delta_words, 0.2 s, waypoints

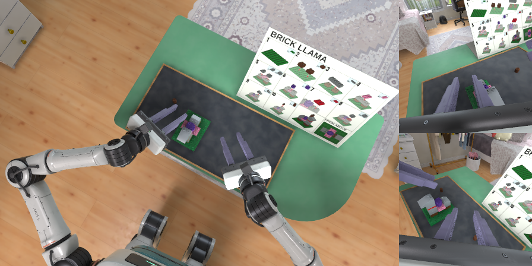R 95 911 143, -22 62 76, 96 0 28, 41. L -75 938 237, 58 58 57, 71 0 -71, 34. Camera 1877, -1 98 18, 100 1 0

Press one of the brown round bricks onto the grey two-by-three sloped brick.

R right 0 L left 13 down 21 away 36 cw 9 close 6
